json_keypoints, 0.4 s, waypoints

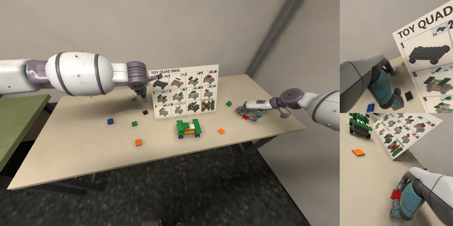R 733 -444 -1, 0 -1 -100, 56 83 0, 17, tips 24 32 133, 26 83 135, 9 55 93. L 705 230 135, 1 0 -100, -81 -58 -1, 26, tips 24 -26 133, 25 -90 135, 9 -55 93. Base. Head 6 51. Camera 218 8 606, 63 7 -77, 11 -99 0
{"right": {"points": [732.8, -443.6, 119.2, 723.0, -459.7, -0.8, 743.6, -429.1, -0.9], "thumb": [24.3, 31.6, 133.3], "index": [25.9, 82.9, 134.6], "middle": [8.8, 54.8, 92.5]}, "left": {"points": [703.2, 230.4, 255.3, 685.9, 216.4, 135.1, 723.3, 243.4, 135.5], "thumb": [24.3, -25.9, 133.1], "index": [25.0, -90.0, 134.8], "middle": [8.9, -54.8, 92.6]}, "base": [0.0, 0.0, 0.000], "head": [0.109, 0.885]}

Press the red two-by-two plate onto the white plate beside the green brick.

{"right": {"points": [732.8, -443.5, 118.2, 724.4, -457.6, -1.7, 741.9, -431.5, -1.8], "thumb": [24.3, 34.1, 133.3], "index": [25.9, 78.4, 134.2], "middle": [8.8, 54.3, 91.0]}, "left": {"points": [703.1, 230.5, 255.6, 685.7, 216.5, 135.5, 723.4, 243.6, 135.8], "thumb": [24.4, -25.8, 133.1], "index": [25.0, -89.6, 134.8], "middle": [8.9, -55.0, 92.0]}}
